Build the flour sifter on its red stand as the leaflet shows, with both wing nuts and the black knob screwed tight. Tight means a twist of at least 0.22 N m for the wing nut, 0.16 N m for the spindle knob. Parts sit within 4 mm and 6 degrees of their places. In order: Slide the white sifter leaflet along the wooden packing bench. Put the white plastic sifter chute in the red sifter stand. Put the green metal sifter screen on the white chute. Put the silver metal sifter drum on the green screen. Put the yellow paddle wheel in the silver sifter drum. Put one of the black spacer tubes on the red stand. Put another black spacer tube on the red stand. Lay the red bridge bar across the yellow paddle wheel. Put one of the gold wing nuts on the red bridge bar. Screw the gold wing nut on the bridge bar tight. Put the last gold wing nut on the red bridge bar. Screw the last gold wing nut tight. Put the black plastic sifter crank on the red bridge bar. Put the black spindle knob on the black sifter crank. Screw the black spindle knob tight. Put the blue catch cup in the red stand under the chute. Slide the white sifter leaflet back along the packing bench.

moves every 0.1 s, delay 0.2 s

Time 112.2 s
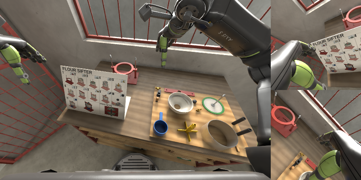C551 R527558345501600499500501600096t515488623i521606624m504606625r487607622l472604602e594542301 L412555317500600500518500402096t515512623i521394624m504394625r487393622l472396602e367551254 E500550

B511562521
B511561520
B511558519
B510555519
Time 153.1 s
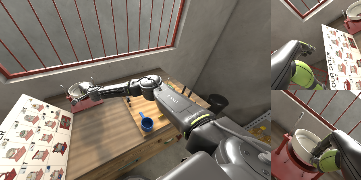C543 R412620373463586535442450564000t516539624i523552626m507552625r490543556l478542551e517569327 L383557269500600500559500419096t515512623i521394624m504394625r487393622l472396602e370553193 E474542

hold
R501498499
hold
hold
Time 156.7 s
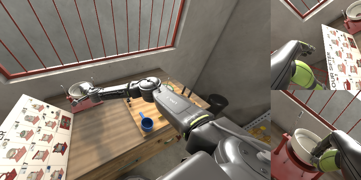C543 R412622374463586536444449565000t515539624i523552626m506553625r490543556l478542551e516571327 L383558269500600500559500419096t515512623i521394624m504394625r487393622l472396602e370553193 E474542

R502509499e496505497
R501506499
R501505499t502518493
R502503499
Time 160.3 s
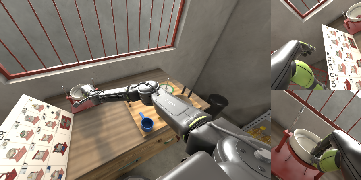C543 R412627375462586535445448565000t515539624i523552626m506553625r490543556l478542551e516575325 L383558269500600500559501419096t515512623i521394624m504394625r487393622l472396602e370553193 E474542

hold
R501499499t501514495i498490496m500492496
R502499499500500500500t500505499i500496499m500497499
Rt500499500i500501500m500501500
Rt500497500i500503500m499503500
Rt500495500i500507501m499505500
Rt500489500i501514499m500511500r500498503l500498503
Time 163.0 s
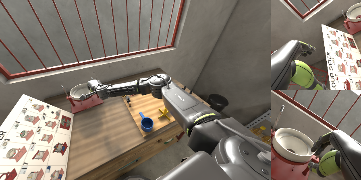C543 R428619380460585535455449574024t515527624i524566625m506566626r490540566l479539559e531570332 L383558269500600501559501419096t515512623i521394624m504394625r487393622l472396602e370553193 E474542

R543500514495508504500
R543499514495508504500
R543499514495507504500
R542500514496507505500e531498499
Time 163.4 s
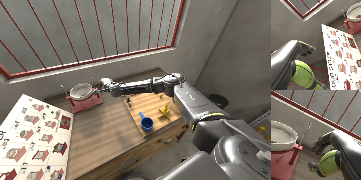C543 R444619385460585534466452581024t515527624i524566625m506566626r490540566l479539559e543570333 L383558269500600500559500419096t515512623i521394624m504394625r487393622l472396602e370553193 E474542

R542500514496508505500
R543500514496508504500
R543500514495508504500
R543500514495508504500
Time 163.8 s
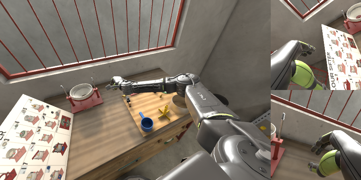C543 R464619392458584533481456587024t515527624i524566625m506566626r490540566l479539559e560570332 L383558269500600501559501419096t515512623i521394624m504394625r487393622l472396602e370553193 E474542

R542499515496508504500e525497494
R543500514496508504500e525496493
R543500514496507505500e525496492
R542500514495507505500e523495492
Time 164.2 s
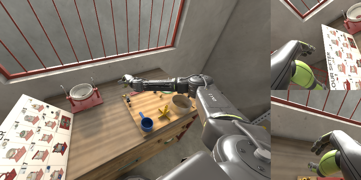C543 R482620399456584533494461592024t515527624i524566625m506566626r490540566l479539559e572569329 L383558269500600500559501419096t515512623i521394624m504394625r487393622l472396602e370553193 E474542

R543500514495508504500
R542499514496508504500
R542500514496508504500
R543500514496508504500
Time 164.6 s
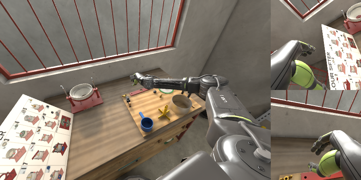C543 R500620405454583532507467594024t515527624i524566625m506566626r490540566l479539559e582568325 L383558269500600500559501419096t515512623i521394624m504394625r487393622l472396602e369553193 E474542

R543500514495508504500e516492492
R542499514495508504500e513493493
R542499514496508504500e512494493
R542500513496508504500e511495493
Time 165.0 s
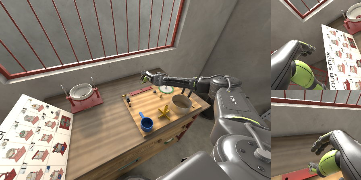C543 R516620410453582532518474595024t515527624i524566625m506566626r490540566l479539559e588566322 L383557269500600500559501419096t515512623i521394624m504394625r487393622l472396602e369553193 E474542

R542500514496508504500e508494496
R542499514496508504500
R542499514496508504500
R542499513495508504500
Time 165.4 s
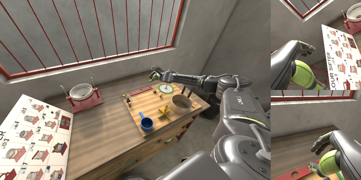C543 R537620417451581533533482593024t515527624i524566625m506566626r490540566l479539559e593563318 L383557269500600500559500419096t515512623i521394624m504394625r487393622l472396602e369553193 E474542

R542500513495508504500
R542500514496508504500
R542500514496508504500
R542499514496508504500
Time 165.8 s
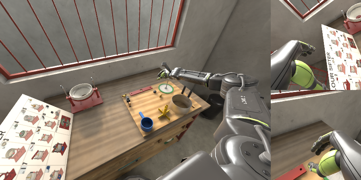C543 R555621423450580533544491589024t515527624i524566625m506566626r490540566l479539559e594561318 L383557269500600500559501419096t515512623i521394624m504394625r487393622l472396602e369553193 E474542

R539499513496507504500
R532500510496506503500
R523499507497504503500e492502505
R512499503e495502502
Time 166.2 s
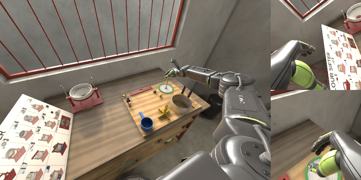C543 R571621429449579534554499584024t515527624i524566625m506566626r490540566l479539559e592562319 L383557269500600500559501419096t515512623i521394624m504394625r487393622l472396602e369553193 E474542

R504497500500501500500e498499502
Re500501500
hold
hold
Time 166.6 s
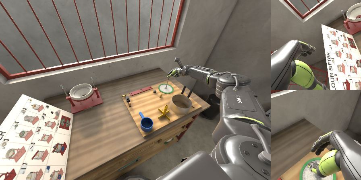C543 R574621430448579534555500583024t515527624i524566625m506566626r490540566l479539559e592563319 L383558269500600500559501419096t515512623i521394624m504394625r487393622l472396602e369553193 E474542

R502502496
R503506492501500500500
R503512492
R501516494
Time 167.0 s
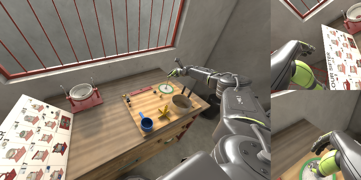C543 R575623428449579534555500583024t515527624i524566625m506566626r490540566l479539559e593563318 L383558269500600500559501419096t515512623i521394624m504394625r487393622l472396602e369553193 E474542

R500516497
R500515499
R499510499
R500505499
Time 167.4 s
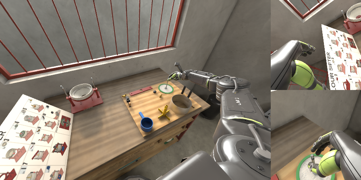C543 R576630427448579534555500583024t515527624i524566625m506566626r490540566l479539559e592567319 L383558269500600500559501419096t515512623i521394624m504394625r487393622l472396602e369553193 E474542

R500501499
hold
hold
Rt500506500i500495500m500494500
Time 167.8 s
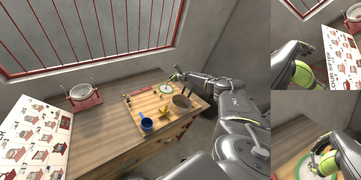C543 R576632427449578534555500583024t515527624i524566625m506566626r490540566l479539559e591568319 L383558269500600500559501419096t515512623i521394624m504394625r487393622l472396602e369553193 E474542

hold
Ri500495500m500494499
Rt500505500i500495500m500494499
Rt500504500i500495500m500494500
Rt501500500i500494500
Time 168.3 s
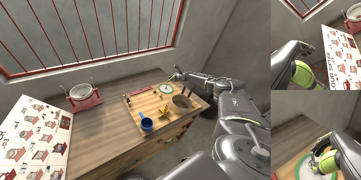C543 R576632427449579534555500583013t515533624i524561625m506560625r490540566l479539559e591568319 L383558269500600500559501419096t515512623i521394624m504394625r487393622l472396602e369553193 E474542

Rt500499500i500494500m500495500
Ri500494500m500495500
Rt500505499i499499499m500498499
Rt501510498i499498498m499497498r500500498l500500499
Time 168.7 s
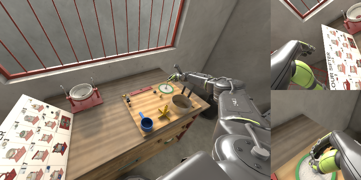C543 R576632427449579534555500583005t515533625i524554626m507553626r490540566l479539559e591568319 L383558269500600500559501419096t515512623i521394624m504394625r487393622l472396602e369553193 E474542

Rt501509498m499498498r500500497l501500497
Ri499497499
Ri499496499m500496498r500500497l501501497
Rt501508498m500495498r500500497
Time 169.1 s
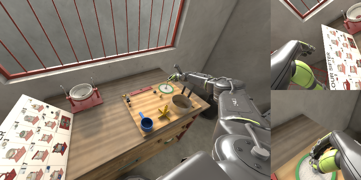C543 R576632427449579534555500583002t515536624i524553625m506553625r490540564l479539557e591568319 L383558269500600500559501419096t515512623i521394624m504394625r487393622l472396602e369553193 E474542

Rl500500498
Rr500500497l500500498
Rl500500498
R499499498
Rr500501498l500501498
hold
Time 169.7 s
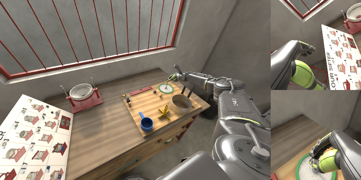C543 R576632427449579534555500583002t515536625i523553625m506553625r490540559l479540553e591568319 L383558269500600500559501419096t515512623i521394624m504394625r487393622l472396602e369553193 E474542

R499498498
Rt500508497r500501499l500501499
hold
R499493499
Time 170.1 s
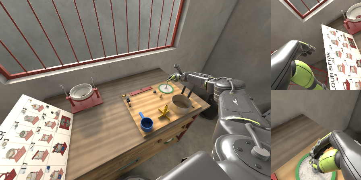C543 R575632427449579534555500583002t515536625i523553625m506553625r490541557l478541552e591567319 L383558269500600500559501419096t515512623i521394624m504394625r487393622l472396602e369553193 E474542

R499484499r500501499
R493474498500499499500m500495497e505483500
R481469496500497498500t501509497i499495498m500494497r499501499
R469469495500495498500t501510497
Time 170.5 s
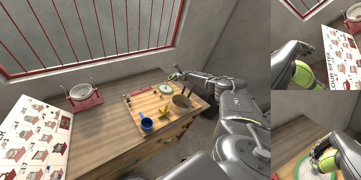C543 R575628427449579534555500583001t514537624i523553625m506552625r490542556l478541551e593564318 L383558269500600500559500419096t515512623i521394624m504394625r487393622l472396602e369553193 E474542

R463473495499494498500
R460476495499494498500
R460478495499494498500t502510497
R462478495499493498500
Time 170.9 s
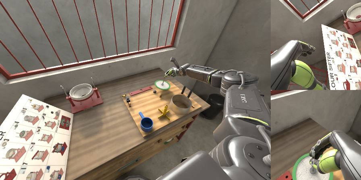C543 R562617426449581530549499587001t514537624i523552625m507553625r489543556l478542551e593558319 L383558269500600500559501419096t515512623i521394624m504394625r487393622l472396602e369553193 E474542

R461477494499493498500e490489507 Le500501501
R460477494500493498500e488488508
R461478494500494498500
R461479494499493498500
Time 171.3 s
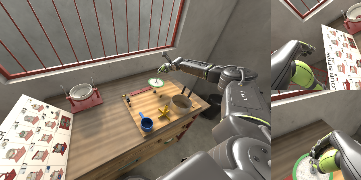C543 R547609424449582524542499591001t514537624i523552625m507552625r489543556l478542551e590555321 L383558269500600500559501419096t515512623i521394624m504394625r487393622l472396602e369554193 E474542

R462478495499493498500
R461478495499494497500
R461478495499494497500
R461478495499493498500
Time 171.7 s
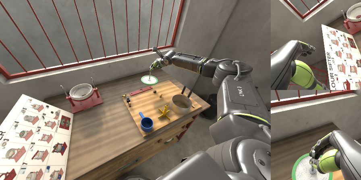C543 R528599422450585518531499595001t514537624i523552625m507552625r489543556l478542551e583550325 L383557269500600500559501419096t515512623i521394624m504394625r487393622l472396602e369554193 E474542

R461477495499493498500e476488509
R462478495500494498500e474488510
R462478495500494498500e473488508
R462479494499494498500
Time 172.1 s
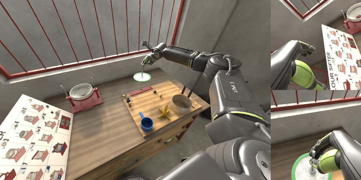C543 R513592421451586512523499597001t514537624i523552625m507552625r489543556l478542551e576547328 L383558269500600500559501419096t515512623i521394624m504394625r487393622l472396602e369554193 E474542

R462478495499494497500
R461478495499493497500i499496499m499493496
R461478495499493498500
R466480495500495498500
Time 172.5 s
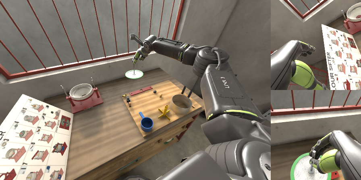C543 R494582419454589506513500599001t514537624i523552625m507552625r489543556l478542551e561541332 L383557269500600500559501419096t515512623i521394624m504394625r487393622l472396602e369554193 E474542

R474484496500496499500
R485489497500497499500
R495495498
hold
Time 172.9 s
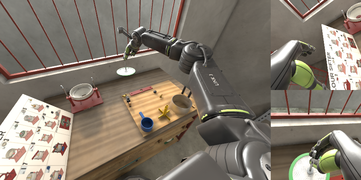C543 R481575417456590502505501600000t514537624i523552625m507552625r489543556l478542551e550539333 L383558269500600500559500419096t515512623i521394624m504394625r487393622l472396602e370554193 E474542

hold
hold
R502499499
hold
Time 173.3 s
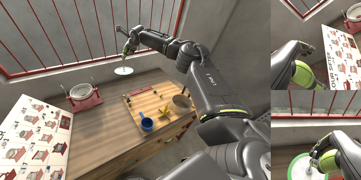C543 R480575417457590501505501600000t515537624i523552625m507552625r489543556l478542551e549539333 L383557269500600500559501419096t515512623i521394624m504394625r487393622l472396602e370554193 E474542

R503499499
R503499499
hold
R502499499
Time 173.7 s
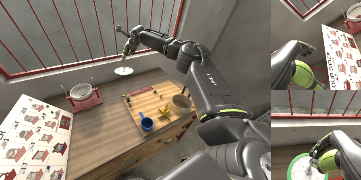C543 R480575417457590501505501600000t515537624i523552625m507552625r489543556l478542551e550539333 L383558269500600500559501419096t515512623i521394624m504394625r487393622l472396602e370554193 E474542

hold
hold
B501507508
B502519522
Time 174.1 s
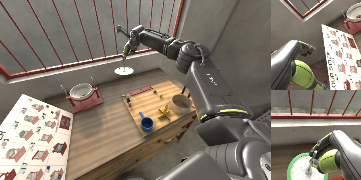C543 R481575417457590501505501600000t515537624i523552625m507552625r489543556l478542551e550539333 L383558269500600500559501419096t515512623i521394624m504394625r487393622l472396602e370554193 E474542

B503533538
B504543550
B504549556
B504549556
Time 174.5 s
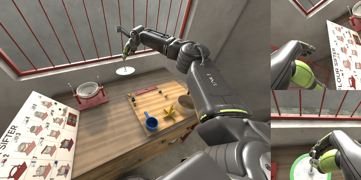C543 R480575417456590501505501600000t515537624i523552625m507552625r489543556l478542551e546539331 L382557269499600500559501419096t515512623i521394624m504394625r487393622l472396602e366553191 E474542

Ri500498499 B504544551
B503534540
B502521525
hold
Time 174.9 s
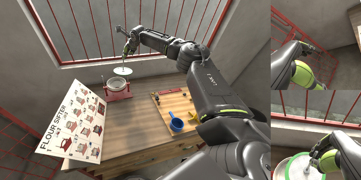C543 R481575417457590502504500600000t515537624i523552625m507552625r489543556l478542551e553539333 L383558269500600501559500419096t515512623i521394624m504394625r487393622l472396602e372553193 E474542

Rt500510497i499496498
Rt501508497i498494498m500499500
hold
hold
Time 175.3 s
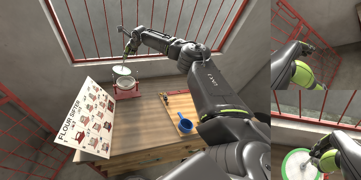C543 R482575418456590502505501600000t515541623i524553625m506547622r489543556l478542551e551540333 L384557269499600501558501419096t515512623i521394624m504394625r487393622l472396602e370553194 E474542

hold
hold
hold
hold
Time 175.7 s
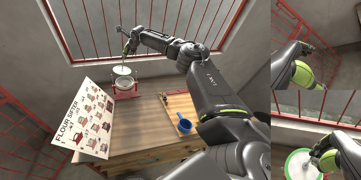C543 R481575417457590501505501600000t516542623i524554626m506547623r489543556l478542551e550539333 L383558269500600501559500419096t515512623i521394624m504394625r487393622l472396602e370554193 E474542

hold
E496500
E477500
E448500
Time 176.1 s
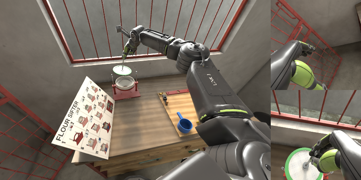C543 R481575417457590501505501600000t516542623i524554626m506547623r489543556l478542551e550539333 L383557269500600500559500419096t515512623i521394624m504394625r487393622l472396602e369554193 E474542

E421500
E413500
E427500
hold
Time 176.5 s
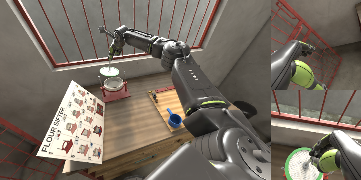C543 R448575411457590494487501599000t516542623i524554626m506547623r489543556l478542551e531539340 L378558248500600500572501430096t515512623i521394624m504394625r487393622l472396602e378554171 E464542

hold
hold
hold
hold
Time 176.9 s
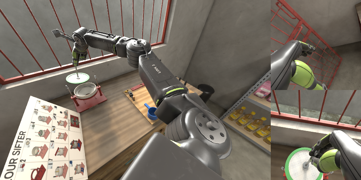C543 R404575393460590483463501593000t516542623i524554626m506547623r489543556l478542551e502540344 L376558218500600500587501450096t515512623i521394624m504394625r487393622l472396602e395554143 E450542

hold
hold
R501519497
R501539495
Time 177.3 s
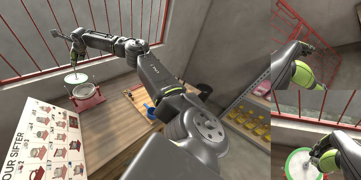C543 R403575393460590483463501593000t516542623i524554626m506547623r489543556l478542551e502540344 L376558217500600500587501451096t515512623i521394624m504394625r487393622l472396602e396554142 E449542

R501549495
R501543496500499501500
R502526497
R502508498
